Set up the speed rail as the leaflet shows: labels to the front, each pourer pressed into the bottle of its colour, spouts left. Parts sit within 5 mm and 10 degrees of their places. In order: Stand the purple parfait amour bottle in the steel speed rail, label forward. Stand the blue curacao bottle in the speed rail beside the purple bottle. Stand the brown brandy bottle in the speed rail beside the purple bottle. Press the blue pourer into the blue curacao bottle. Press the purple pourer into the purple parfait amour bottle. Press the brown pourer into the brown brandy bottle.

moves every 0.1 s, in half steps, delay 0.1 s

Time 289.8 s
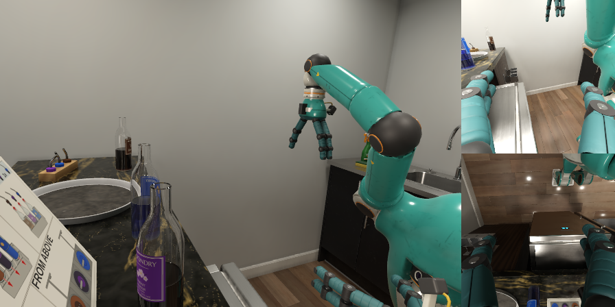C513 R556537448500600501545501411126t500425646i512574647m488574647e583516390 L555574348481507598598510518126t500575645i512426647m488426647e617624287

hold
R502494500 L500494500
R502482502e506482502 L502480500e504478498
R504466502500500502500e510464504 L502462502500500502500e508458498
R506454504498500502500e512452505 L502450502498500502500e508444498
R504446502498500502500e512450509 L502444502498500502500e506438498
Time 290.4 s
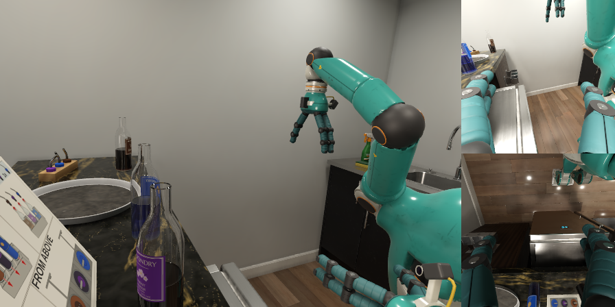C513 R556533449499600500545501411126t500425646i512574647m488574647e584512391 L555569348481507598598511518126t500575645i512426647m488426647e617619286

R502446502e512452509 L502444500e506438502
R502454502e512456505 L502452500e510444506
R502458502e512456505 L502456502e512446505
R502458502500500502500e516458505 L502458502e514444507
R502460500e516458507 L500460500500500500500e516444509
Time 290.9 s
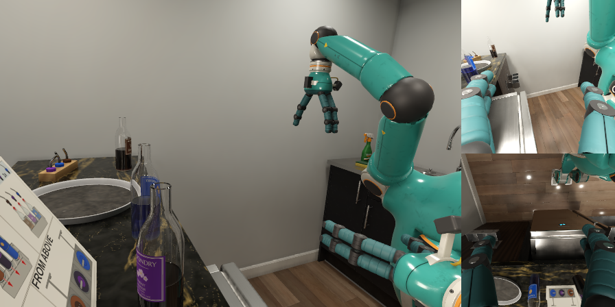C513 R558518449498600500545501411126t500425646i512574647m488574647e587499393 L556554348481507598598512518126t500575645i512426647m488426647e620602287

R502460500e520458509 L500460500e517442511
R498462500e521460511 L500464500e519444513
R494470498500500498500e521466511 L498476498e521448517
R490484494502500496500e522474509 L494490496500500496500e525454521
R488500493 L492508496502500496500e517478513
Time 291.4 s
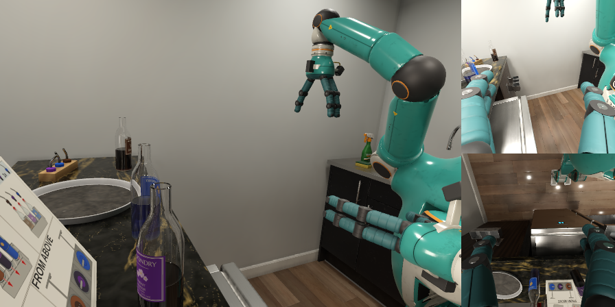C513 R558508449498600500545501411126t500425646i512574647m488574647e593488396 L556545348481507598598512518126t500575645i512426647m488426647e624587290

R490506494
R494506496500500498500 L496510498
hold
L502492502498500500500
E500537
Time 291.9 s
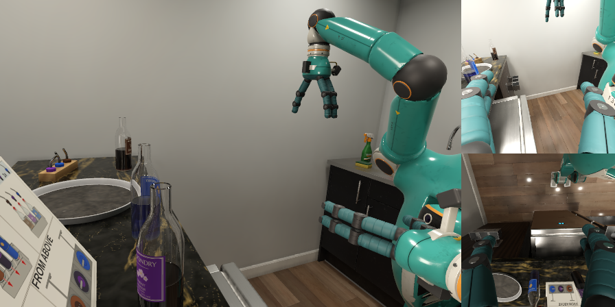C513 R555509448500600501545500411126t500425646i512574647m488574647e594487396 L554546348482507598598510518126t500575645i512426647m488426647e626585292

hold
hold
hold
L502496500
hold
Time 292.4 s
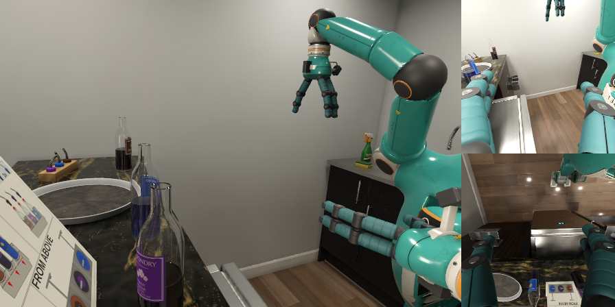C513 R556509448500600500545500411126t500425646i512574647m488574647e594487396 L555546348482507598598509518126t500575645i512426647m488426647e626584292

E500502
E500516
E500538
E500553
E500548
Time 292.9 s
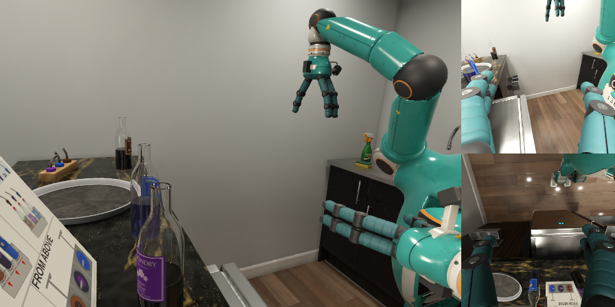C513 R556509448500600500545500411126t500425646i512574647m488574647e594487396 L555546348482507598598510518126t500575645i512426647m488426647e626584292

hold
hold
hold
hold
hold
hold
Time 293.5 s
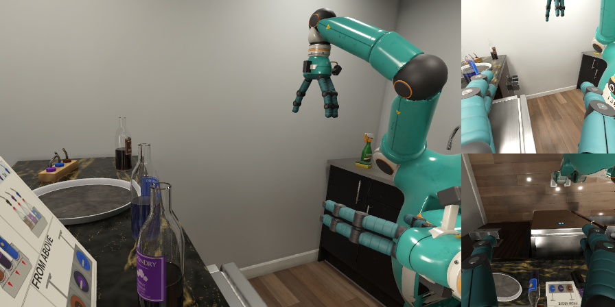C513 R556509448500600500545500411126t500425646i512574647m488574647e594487396 L555546348482507598598510518126t500575645i512426647m488426647e626584292

hold
R488502495504488508500t500508500i500492500m500492500e520494495 L497476476500486492500t500492500i500509500m500509500
R477504487509474516500t500512500i500488500m500488500e541490488 L492450448497474484500t500488500i500512500m500512500
R471504481513464521500t500511500i500489500m500489500e541500480 L494434426493466478500t500489500i500511500m500511500
R467506480515460525500t500509499i500490499m500490499e533510476 L496428416489462475500t500491500i500511500m500511500
R463506478515458525500t500507500i500489500m500489500e537510476 L500424410485462473500t500493500i500511500m500511500
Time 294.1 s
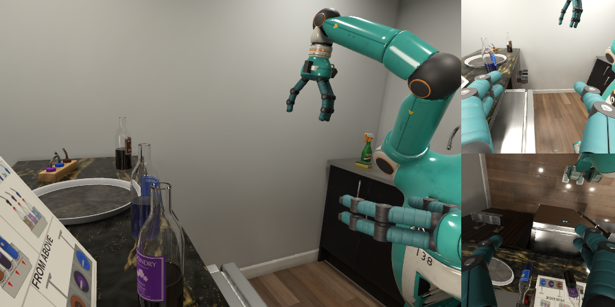C513 R550510445487599506562513422107t500437646i512562647m488562647e600486394 L553535335464515592593498537108t500563646i512438647m488438647e629577284

R461508480513458525500t500506500i500489500m500489500e527520473 L506428408481462471500t500494500i500511500m500511500
R461510480513458525500t500506500i500488500m500488500e519522475 L513438405477464471500t500494500i500511500m500511500
R461508480515456527500t500507500i500489500m500489500e523518479 L519436401473468471500t500494500i500511500m500511500
R463506480515456525500t500507500i500489500m500489500 L525444401469472471500t500493500i500511500m500511500
R465506480515458525500t500508500i500488500m500488500 L529448400467474472500t500492500i500511500m500511500
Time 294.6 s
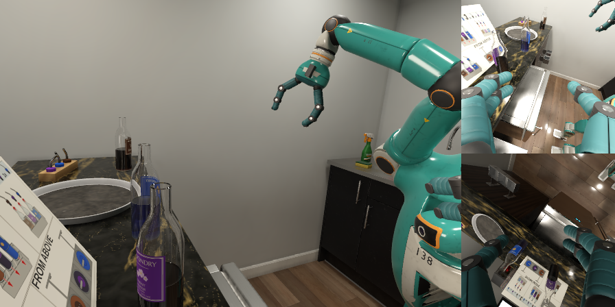C513 R539512440460591508581539456081t500447646i512545647m488545647e607491387 L556518308445545570573487566082t500554646i512455647m488455647e637549272

R467506480515458523500t500508500i500490500m500490500 L531452400464476470500t500491500i500511500m500511500
R469504479517456523500t500509500i500495500m500495500 L533454402462478468500t500491500i500505500m500505500e511378519
R473500479517456521500t500509500i500496500m500496500 L533456404460480468500t500491500i500504500m500504500e516370531
R475500479517456519500t500510500i500498500m500498500 L533458404462480470500t500491500e512374543
R477498479519456519500t500503499i500495499m500495499 L530462418469482475500t500498499i500504499m500504499e500396550
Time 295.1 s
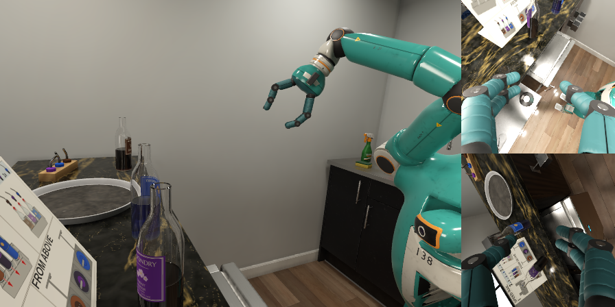C513 R530513434440580501580560498057t500460646i512534647m488534647e613493384 L565506280452579538555493583059t500541646i512465647m488465647e641516275

R479498477521456519500t500514497i500487497m500487497 L523472437475486481500t500487497i500513497m500513497e490424551
R483494477521456519500t500504499i500497499m500497499 L510484467483494489500t500496499i500503499m500503499e492456534
R485494477523456517500t500501501i500504501m500504501 L502496490492498496500t500485497i500509498m500509498e497486512
R487494475525456515500e500498502 Lt500502501i500494501m500494501
R489486475523456515500t500498501
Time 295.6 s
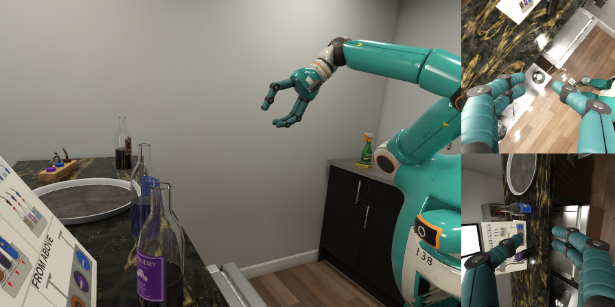C513 R525511427430570489561568541046t500467645i512530646m488530646e616492384 L570501269460589522547500588037t500528644i512474645m488474645e640499285

R491492474525456513500e494500500
R495488476527456513500e488506497 Li500496501m500496501
R497486474529458511500e490504498
R499484472529458511500
R505480474529458511500
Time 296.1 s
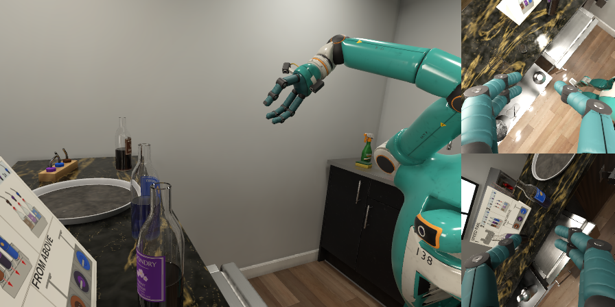C513 R523508419429567477529558576050t500466646i512533647m488533647e615493384 L569501269460589521547500588049t500533645i512467647m488467647e640499285

R507480474531460511500
R509480472530460509500e496504496
R511478471532460508500e492508494
R511476471534462508500
R513476471534462508500
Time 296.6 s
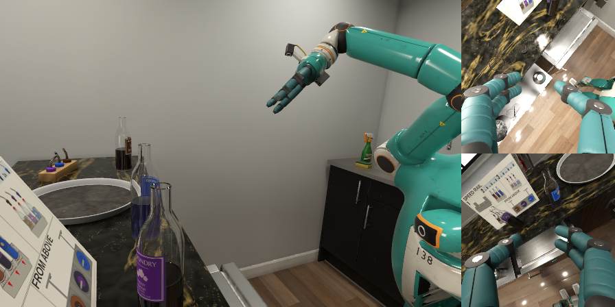C513 R525502412434569470491532594050t500466646i512533647m488533647e615492385 L569501269460589521547500588050t500533645i512467647m488467647e641499285

R515474471532462508500
R515476471530464509500
R511480475526470507500
R509486482520476505500
R506492492512486501500
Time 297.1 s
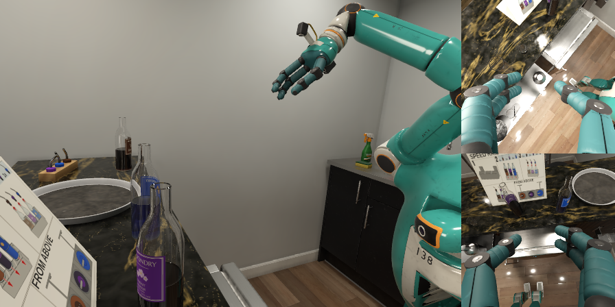C513 R529496404438573470460503591050t500466646i512533647m488533647e617491385 L569501269460589521547500588050t500533645i512467647m488467647e641499285

hold
hold
hold
B500500499
B504497491
B510491477
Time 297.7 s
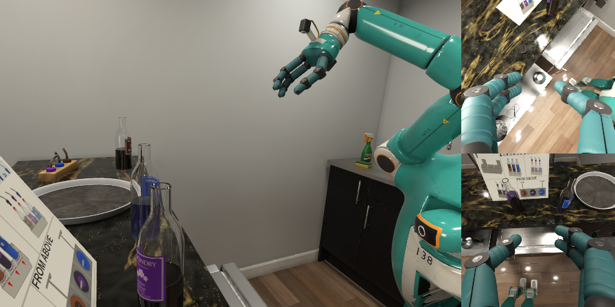C513 R529496404439573470456500590050t500466646i512533647m488533647e617491385 L569501269460589521547500588050t500533645i512467647m488467647e640499285

B517485461
B523479448
B527475438
B529473433
B530472431
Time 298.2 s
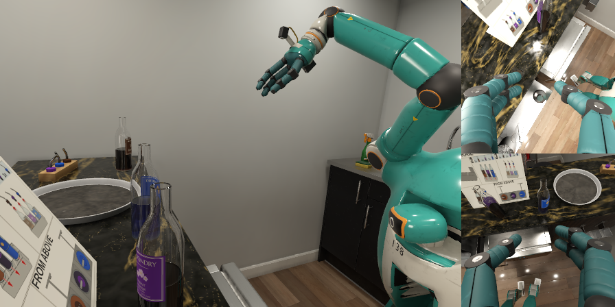C513 R519496427435573480471500596050t500466646i512533647m488533647e603491395 L537501287463589528560500580050t500533645i512467647m488467647e610499292

B528474435
R500500500 B525477442
L502500499 B520482453
B514487467
B507493483
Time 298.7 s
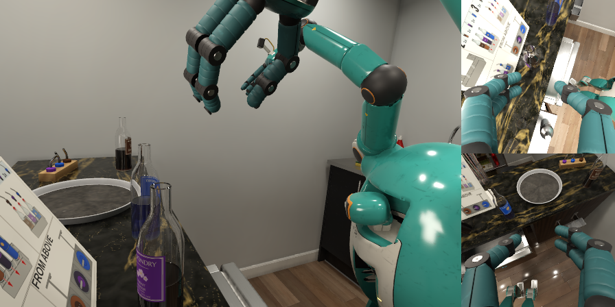C513 R509496465432574495493501600050t500466646i512533647m488533647e585491414 L495501325471589535577500564050t500533645i512467647m488467647e568499312

hold
hold
hold
hold
hold
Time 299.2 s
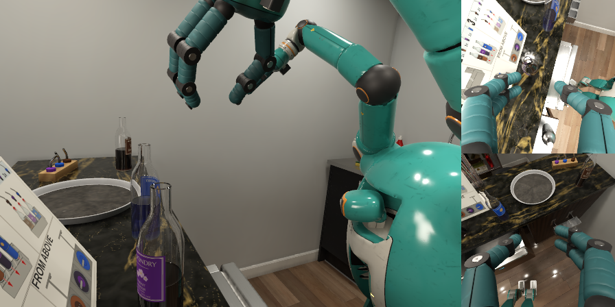C513 R511495469432573497496500600050t500466646i512533647m488533647e583491417 L492501329472589536579500562050t500533645i512467647m488467647e563499315

hold
hold
hold
hold
L496504502
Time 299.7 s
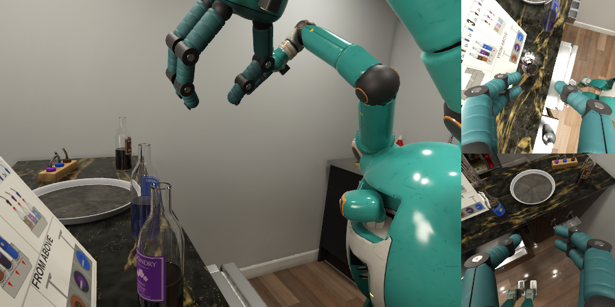C513 R510495469432573497496500600050t500466646i512533647m488533647e583491417 L492501330472589536579500561050t500533645i512467647m488467647e563499315

L483526506
L469552509
L454574512
L449582515
L456572515
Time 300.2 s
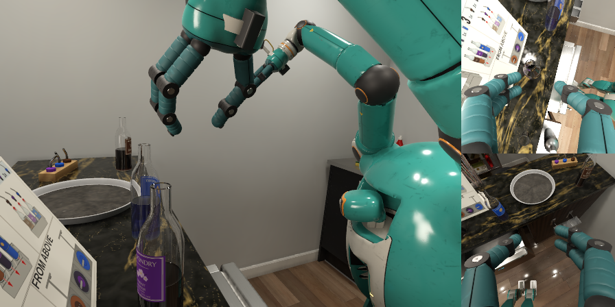C513 R510496469432573497496500600050t500466646i512533647m488533647e583491417 L485511332472589536579500561050t500533645i512467647m488467647e561505313

L467554510
L482528505500500500500
L494510501
hold
hold
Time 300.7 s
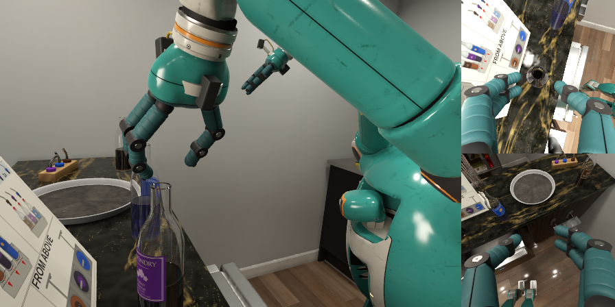C513 R510495469432573497497500600050t500466646i512533647m488533647e583491417 L478523334472589536579500561050t500533645i512467647m488467647e557512313

L496520506
L491542513t500496500i500504500m500504500
L488552515t500495500i500505500m500505500
L488548513i500505500m500505500
L490538512t500492499i500507499m500507499
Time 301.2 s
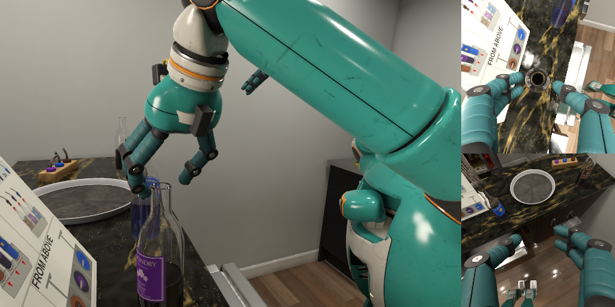C513 R510496469432573497496500600050t500466646i512533647m488533647e583491417 L476532337472589536579500561043t500530645i512470647m488470647e557516310

L494528510t500499500i500501500m500501500
L498516505
Li500499500m500499500
hold
Lt500496500i500504500m500504500
Li500505500m500505500
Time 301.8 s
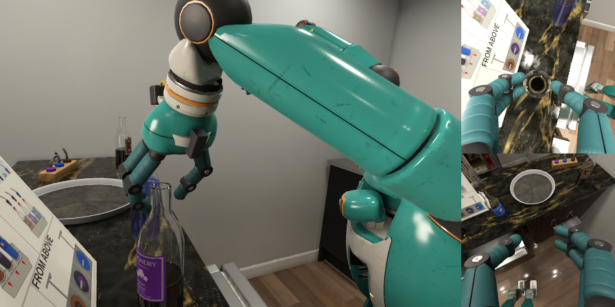C513 R510496469432573497497500600050t500466646i512533647m488533647e583491417 L475537338472589536579500561038t500528645i512473646m488473646e557520308

Lt500496500
Lt500496500i500505500m500505500
Lt500496500i500505500m500505500
Lt500496500i500505500m500505500
Lt500496500i500501500m500505500
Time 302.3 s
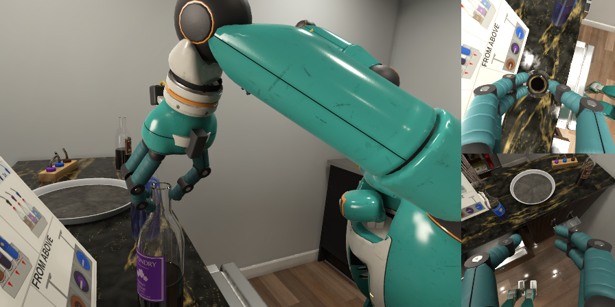C513 R510496469432573497497500600050t500466646i512533647m488533647e583491417 L475537338472589536579500561026t500522645i512479647m488479646e557520308

Lt500501500i500499500m500502500
Lt500488496i500510497m500509497
Lt500476489i500520492m500518492
Lt500476489i500520492m500518492
Lt500477489i500520493m500518493
Li500519493
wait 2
L502470504500498500500
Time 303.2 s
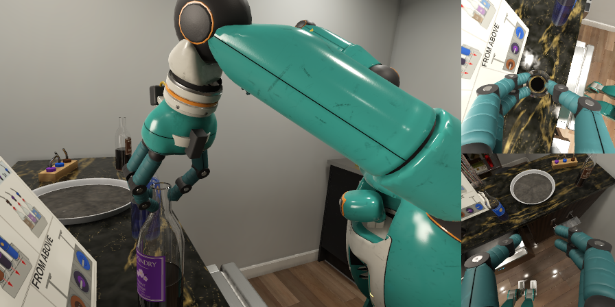C513 R510496469432573497497500600050t500466646i512533647m488533647e583491417 L475537338472589536579500561020t500519645i512482646m488483646e557520308

L507440510502492499500
L525420532503476501500t500476488i500520491m500519492
L546420551501458502500t500473486i500523490m500522491
L558426561500450500500t500470484i500525489m500524489
L559436564502446499500t500468482i500526488m500525488
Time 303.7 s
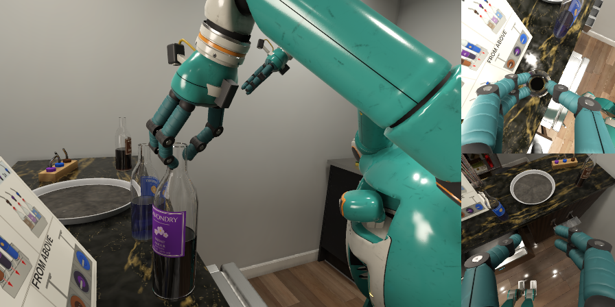C513 R510495469432573497497500600050t500466646i512533647m488533647e583491417 L481521346464589529563500578020t500519645i512482646m488483646e559513309

L558444565502446499500t500469483
L558442565502446499500
L556440566502446499500
L555442564502448499500e514432549
L546450555502454499500e525430546
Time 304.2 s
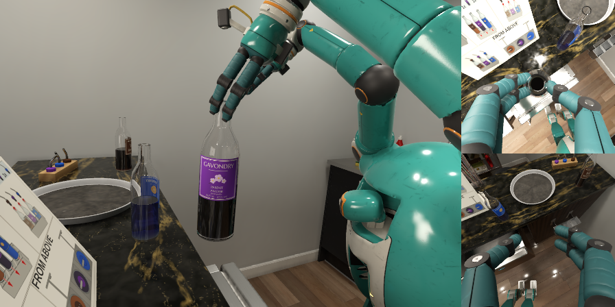C513 R510496469432573498497500600050t500466646i512533647m488533647e583491417 L496506363455589508517500598019t500519644i512482646m488483646e563501314

L537460542502466499500e527438540
L520478521500482500500e518466522
L507490505501494502500e505490506
Le504498498
L499498498
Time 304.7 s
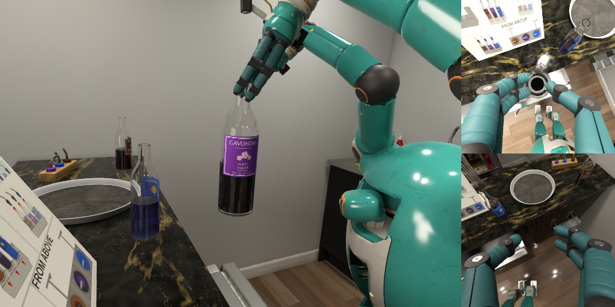C513 R510495469432573497497500600050t500466646i512533647m488533647e583491417 L502499370454589498496500600019t500519644i512482646m488483646e567489322

hold
hold
B501499500
B502496499
B503493498
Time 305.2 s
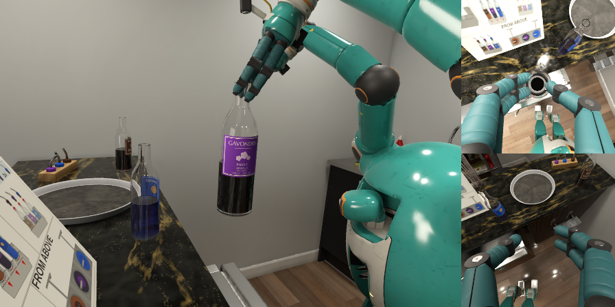C513 R510495469432573498497500600050t500466646i512533647m488533647e583491417 L502499370454589499496500600019t500519644i512482646m488483646e567489322

B504491498
B506488497
B508485496
B509483496
B510481496
